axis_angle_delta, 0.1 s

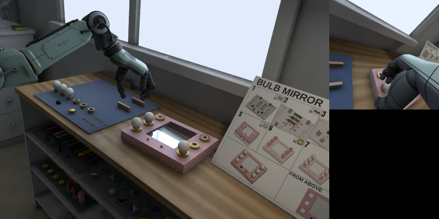R 578 -64 132, 1 -1 -100, 75 -66 1, 48, tips 20 23 148, 31 89 150, 8 90 149, -14 49 80. Base. Camera -21 -716 498, 69 58 -43, 67 -74 9

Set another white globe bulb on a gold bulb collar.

position: -0.9 5.1 0.3; rotation: 0.07 0.06 1.00 8.1; gripper: 4.8; thumb: 0.0 0.0 0.0; index: 0.0 0.0 0.0; middle: 0.0 0.0 0.0; ring: 0.0 0.0 0.0
base: 0.0 0.0 0.0
